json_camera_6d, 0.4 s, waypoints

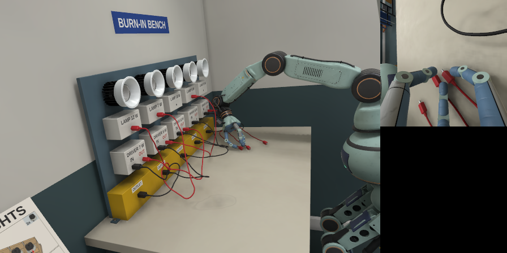R 238 83 1337, 31 83 -48, -13 53 84, 28, tips 0 -22 146, 19 11 146, -19 11 146. Base. Camera 1298, -13 -95 -27
{"arm": {"position": [0.238, 0.083, 1.337], "rotation": [-0.943, 0.193, -0.271, -0.132, 0.531, 0.837], "gripper": 0.028, "thumb": [0.000, -0.022, 0.146], "index": [0.019, 0.011, 0.146], "middle": [-0.019, 0.011, 0.146]}, "base": [0.000, 0.000, 0.000]}

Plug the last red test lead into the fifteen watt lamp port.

{"arm": {"position": [0.240, 0.096, 1.340], "rotation": [-0.944, 0.190, -0.269, -0.133, 0.528, 0.839], "gripper": 0.020, "thumb": [0.000, -0.018, 0.146], "index": [0.015, 0.009, 0.146], "middle": [-0.015, 0.009, 0.146]}, "base": [0.000, 0.000, 0.000]}
